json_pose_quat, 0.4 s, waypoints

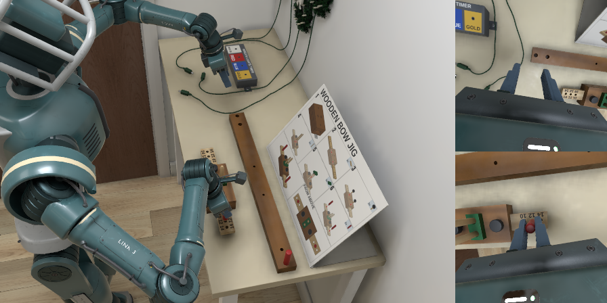R 437 -126 81, 35 5 -93, 13 -99 0, 15. L 530 304 176, 34 -3 -94, -8 -100 0, 40. Base. Camera 245 -873 1185, 16 65 -75, 98 -21 3
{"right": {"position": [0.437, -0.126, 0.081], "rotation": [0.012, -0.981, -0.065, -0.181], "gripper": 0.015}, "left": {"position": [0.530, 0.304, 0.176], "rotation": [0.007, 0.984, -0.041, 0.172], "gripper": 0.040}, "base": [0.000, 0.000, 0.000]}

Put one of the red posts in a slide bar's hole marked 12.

{"right": {"position": [0.438, -0.125, 0.075], "rotation": [0.013, -0.981, -0.069, -0.181], "gripper": 0.000}, "left": {"position": [0.530, 0.303, 0.176], "rotation": [0.006, 0.984, -0.040, 0.172]}}
